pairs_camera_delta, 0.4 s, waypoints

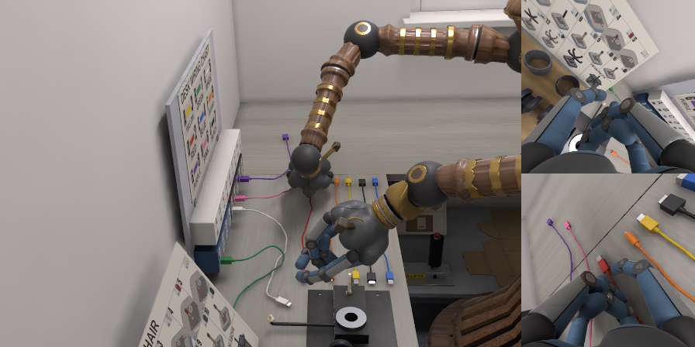R 158 30 1855, 13 24 96, -4 97 -23, 0, tips 0 25 139, 20 0 179, 0 -25 98, -20 0 179. L 83 180 1139, -74 57 36, -67 -65 -34, 0, tips 0 -25 139, 17 -1 179, 0 25 99, -17 0 179. Base. Camera 962, -6 -87 -49

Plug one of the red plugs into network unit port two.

R: position x=+1 y=+10 z=+10 rotation rx=+0.0 ry=-0.1 rz=+0.0 thumb thumb_x=+0 thumb_y=+10 thumb_z=-18 index index_x=+0 index_y=+1 index_z=-1 middle middle_x=+0 middle_y=+0 middle_z=+14 ring ring_x=+0 ring_y=+1 ring_z=-1 | L: position x=-1 y=+1 z=+0 rotation rx=+0.0 ry=+0.4 rz=+0.3 thumb thumb_x=+0 thumb_y=-9 thumb_z=-17 index index_x=+0 index_y=+0 index_z=+0 middle middle_x=+0 middle_y=+1 middle_z=+13 ring ring_x=+0 ring_y=+0 ring_z=+0 | base forward=+0 left=+0 turn_left=+0.0
